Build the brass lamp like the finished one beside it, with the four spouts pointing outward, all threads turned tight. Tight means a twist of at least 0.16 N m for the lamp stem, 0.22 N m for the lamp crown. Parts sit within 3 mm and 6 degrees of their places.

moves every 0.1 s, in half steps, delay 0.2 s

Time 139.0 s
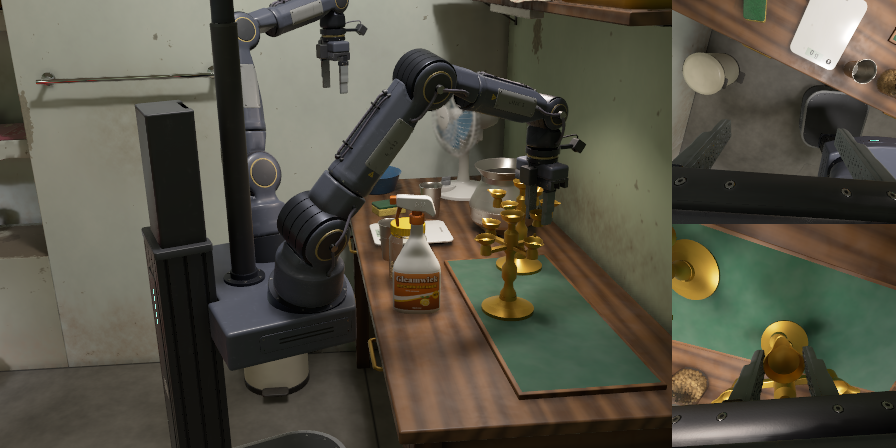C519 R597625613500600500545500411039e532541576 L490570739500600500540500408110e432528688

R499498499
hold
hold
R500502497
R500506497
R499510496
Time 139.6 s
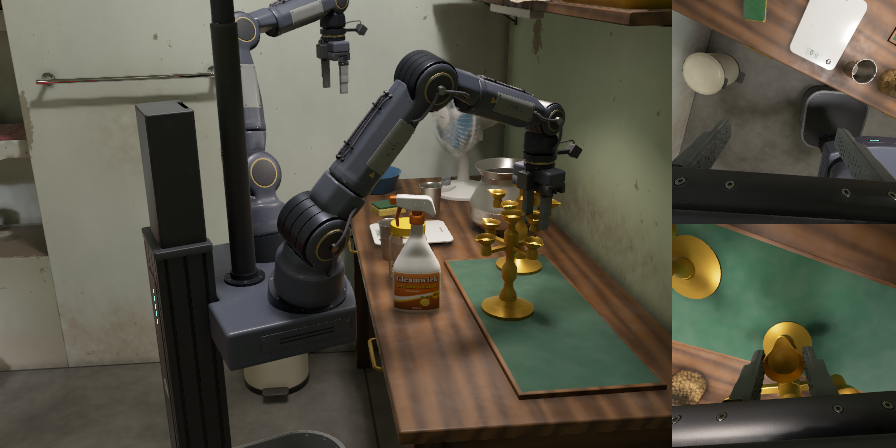C519 R597626613500600500545500411039e532541577 L490570739500600500540500408110e432528688

R497512497
R499514499
R499516499
hold
hold
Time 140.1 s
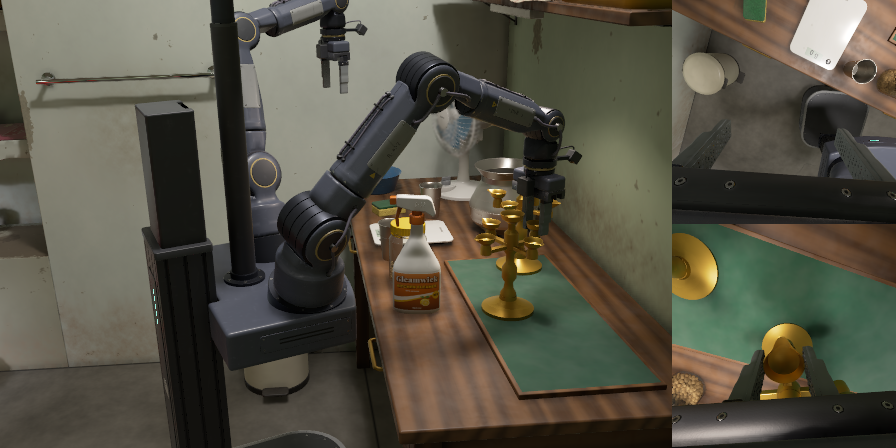C519 R597630613500600500545500411039e533542577 L490570739500600500540500408110e432528688

R499500499
hold
hold
hold
R499500499500500500518
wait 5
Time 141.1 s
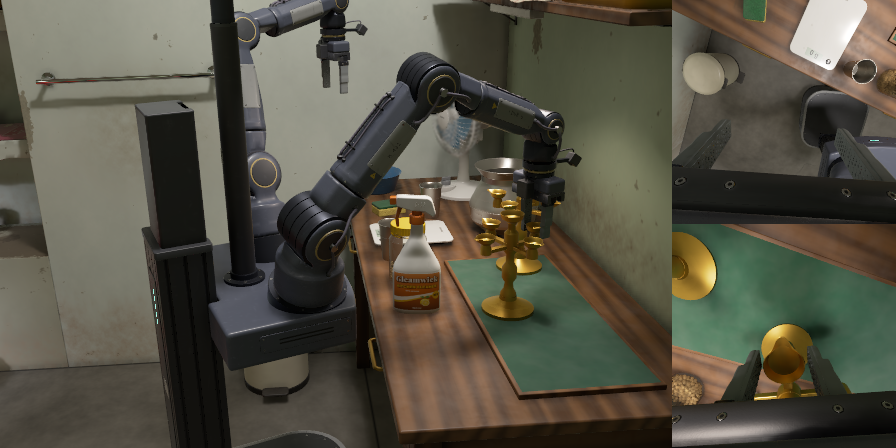C519 R597631613500600500545500411057e533542577 L490570739500600500540500408110e432528688

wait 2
R499468499
R496436496
R477418489
R455418480
R428436467
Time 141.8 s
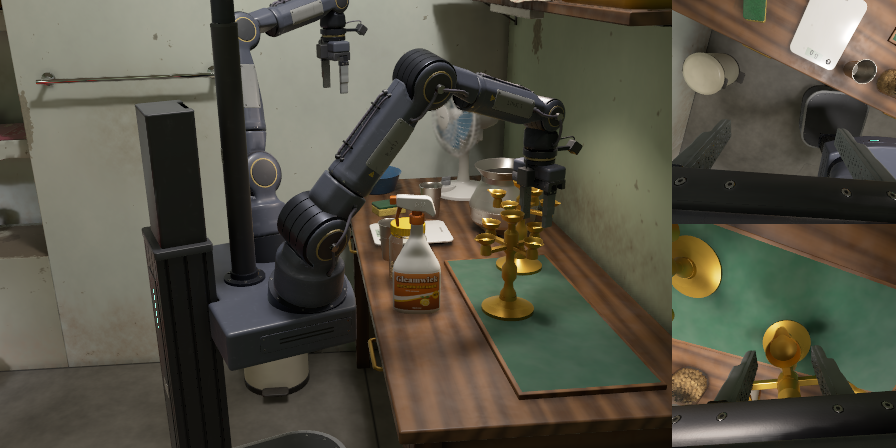C519 R595620612500600500545500411057e529539575 L490570739500600500540500408110e432528688

R405460459
R398474455
R395478455
R397482453
R400482447
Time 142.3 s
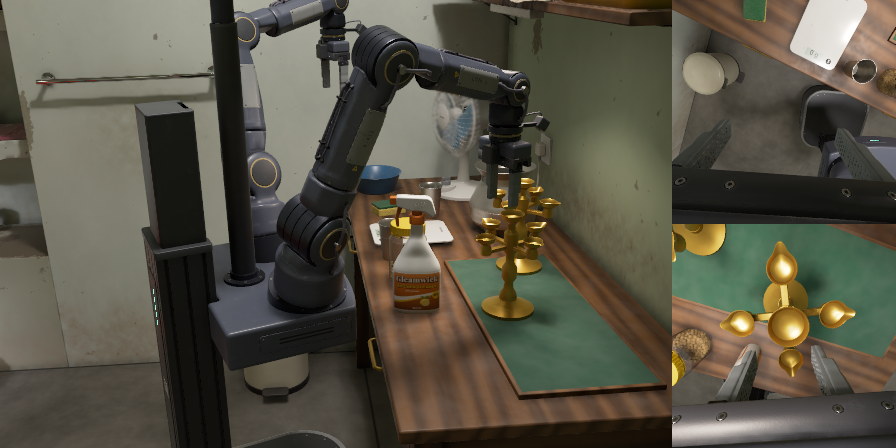C519 R571608602501600500545500411057e509528558 L490570739500600500540500408110e432528688

R421482429
R449486409
R490492400
R523496393
R536498397
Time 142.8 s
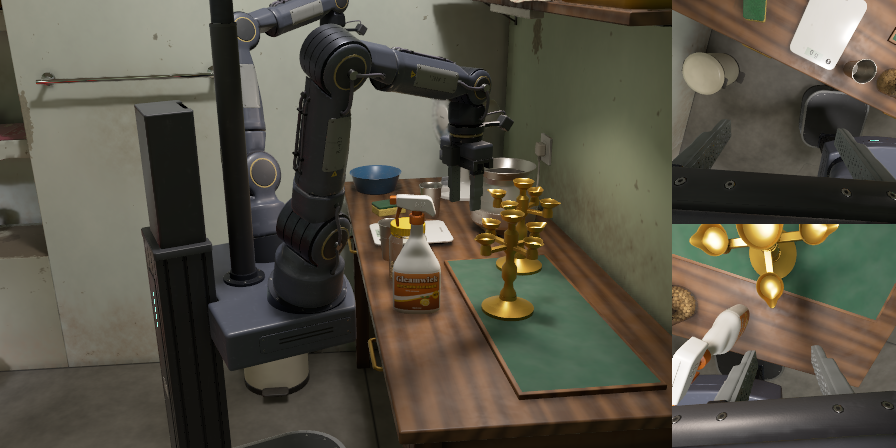C519 R554604581501600500545500411057e490527539 L489570739500600500540500408110e432528688

R536500405
R527500425
R520498446
R510498470
hold
